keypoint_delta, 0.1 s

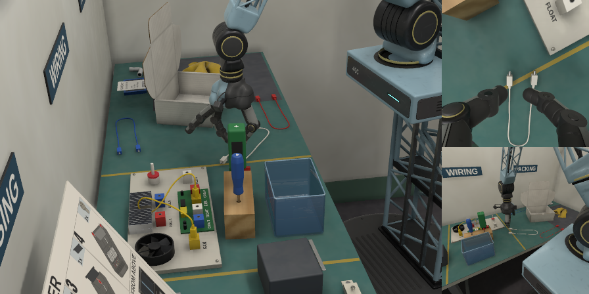R -1 798 1473, 1 100 2, -89 -1 46, 21, tips 0 -23 176, 30 125 157, 0 21 178, -30 125 157. Base. Camera 893, -2 49 87, 100 5 0

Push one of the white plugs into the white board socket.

R510520509493500495505500497t500500500i500499501m500500500r500499501
